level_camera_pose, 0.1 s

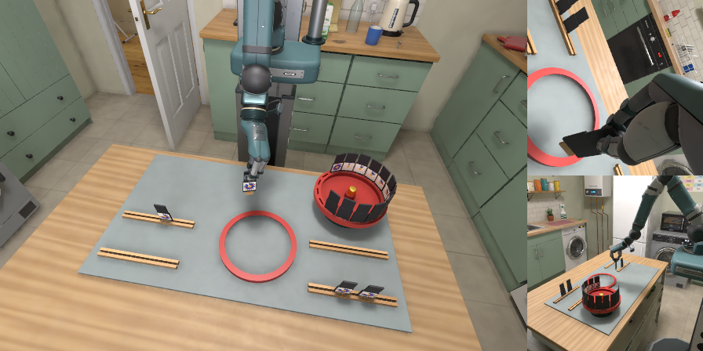R -12 484 470, -25 96 -11, 27 -4 -96, 0, tips 16 39 124, 21 53 125, 5 53 125. Base. Camera 1479, 3 72 69, 100 -5 0
R497621368475596489527496404000t500500500i500500500m500500500 B500500500

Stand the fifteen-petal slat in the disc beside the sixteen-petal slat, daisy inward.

R510619374477596487536496407000t500510497i500494497m500496498
